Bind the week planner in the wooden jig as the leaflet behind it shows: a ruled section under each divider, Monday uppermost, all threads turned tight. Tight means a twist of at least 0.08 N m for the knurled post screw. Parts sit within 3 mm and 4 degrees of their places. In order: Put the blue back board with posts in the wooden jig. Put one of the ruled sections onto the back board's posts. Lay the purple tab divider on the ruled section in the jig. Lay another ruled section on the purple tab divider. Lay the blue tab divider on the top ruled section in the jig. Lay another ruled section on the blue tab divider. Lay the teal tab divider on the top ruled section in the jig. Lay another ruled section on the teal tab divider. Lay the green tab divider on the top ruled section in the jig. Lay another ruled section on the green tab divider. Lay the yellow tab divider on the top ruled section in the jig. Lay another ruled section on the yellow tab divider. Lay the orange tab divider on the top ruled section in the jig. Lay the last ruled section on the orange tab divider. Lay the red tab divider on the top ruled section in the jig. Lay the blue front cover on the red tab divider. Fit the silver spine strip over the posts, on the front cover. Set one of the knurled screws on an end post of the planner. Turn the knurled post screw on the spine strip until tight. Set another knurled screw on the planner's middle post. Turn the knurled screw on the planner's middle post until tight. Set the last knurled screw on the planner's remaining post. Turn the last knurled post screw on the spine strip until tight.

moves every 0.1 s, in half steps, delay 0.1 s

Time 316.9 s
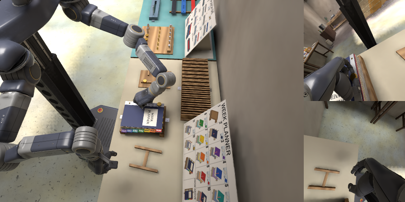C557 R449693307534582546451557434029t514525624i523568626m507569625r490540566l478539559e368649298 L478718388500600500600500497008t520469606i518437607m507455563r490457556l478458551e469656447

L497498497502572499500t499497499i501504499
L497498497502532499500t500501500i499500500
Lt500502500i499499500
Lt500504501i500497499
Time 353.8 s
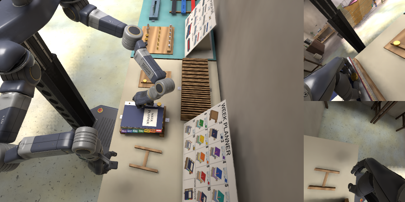C557 R449693307534582546451557434029t514525624i523568626m507569625r490540566l478539559e368649298 L478718387500600500597500476018t517477607i517430608m506456574r490459562l479461557e468652441

Lr500500502
L498490505r500500502
L499476507500498500500r500500502l500499501
L498466514500492500500
L497464528500484500500
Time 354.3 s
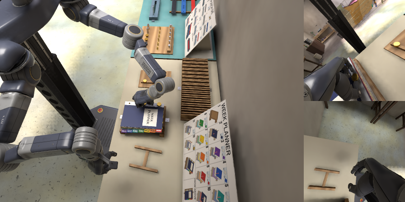C557 R449693307534582546451557434029t514525624i523568626m507569625r490540566l478539559e368649298 L478716387500600500597500477018t517476607i517430608m506456574r490459565l478461559e469651443

L498468543500474500500e523500573
L498478554498466501500e520506587
L499486560498462501500
L499494560500462500500
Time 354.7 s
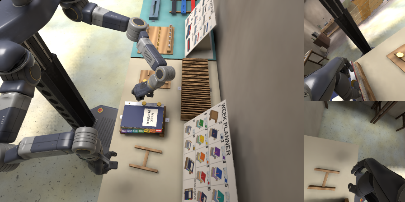C557 R449693307534582546451558434029t514525624i523568626m507569625r490540566l478539559e368649298 L478710395500600500600500495018t517476607i517430608m506456574r490459565l478461560e473651458

L498498558501462502500
L498500558501462502500
L498502558500464500500
L498506558500464500500e478518581
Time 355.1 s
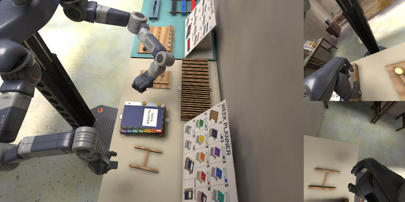C557 R449693307534582546451557434029t514525624i523568626m507569625r490540566l478539559e368649298 L478709408500600500597500524018t517476607i517430608m506456574r490459565l478461560e472657478

L499508560500462500500
L499510560500462500500
L498514558500462500500
L498518558498464501500
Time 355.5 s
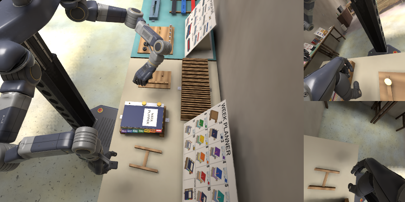C557 R449693307534582546451558434029t514525624i523568626m507569625r490540566l478539559e368650298 L478711420500600500586500550018t517476607i517430608m506456574r490459565l478461560e465662496

L498526558500464500500e447524562
L498534558500462500500e444522556
L498544554500466500500
L498556547500470500500
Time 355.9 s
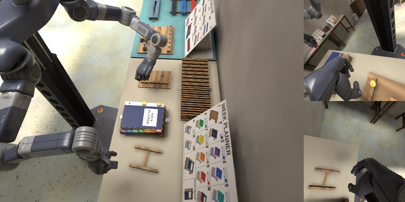C557 R449693307534582546451557434029t514525624i523568626m507569625r490540566l478539559e368649298 L478716432500600500569500573018t517476607i517430608m506456574r490459565l478461560e453667510

L498554534500478500500
L500538520500488500500
L500520509
L497508503
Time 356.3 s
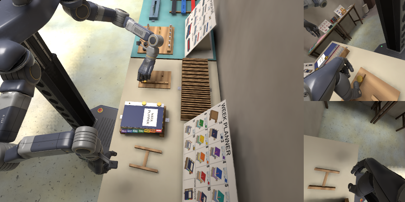C557 R449693307534582546451557434029t514525624i523568626m507569625r490540566l478539559e368649298 L478727440500600500556500583018t517476607i517430608m506456574r490459565l478461560e443674515

hold
L498498501
hold
hold
hold
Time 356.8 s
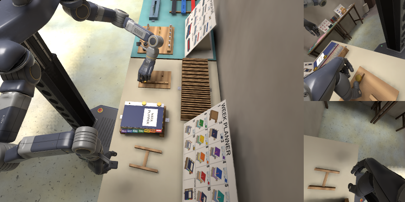C557 R449693307534582546451557434029t514525624i523568626m507569625r490540566l478539559e368649298 L478728440500600500556500583018t517476607i517430608m506456574r490459565l478461560e443674515

hold
hold
L499500498
hold
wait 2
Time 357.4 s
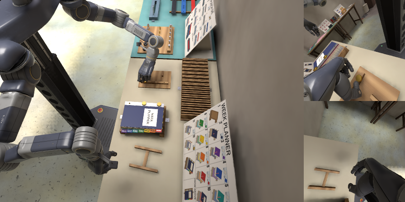C557 R449693307534582546451557434029t514525624i523568626m507569625r490540566l478539559e368649298 L478728440500600500556500583018t517476607i517430608m506456574r490459565l478461560e443674514

L498510501
L498522501
L497530499
L497532499t500496500i500504500
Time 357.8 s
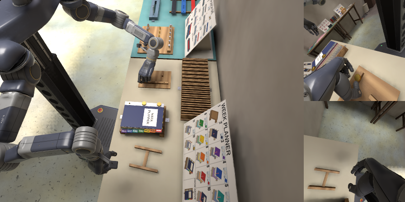C557 R449693307534582546451557434029t514525624i523568626m507569625r490540566l478539559e368649298 L478731440500600500556500583018t517476607i517430608m506456574r490459565l478461560e443675514

L498524501t500495500i500505500
L499514503i500505500e504498498
Li501505500
Li501505500
